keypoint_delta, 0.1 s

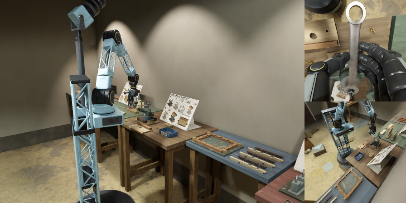R -190 537 2087, -3 100 6, -45 -6 89, 17, tips 0 -24 175, 30 15 177, 0 16 178, -30 16 178. Base. Camera 1564, 0 23 97, 100 1 0

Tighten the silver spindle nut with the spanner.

R494499523492499513512501489t500522491i500488496m500489496r500488496 B500500500
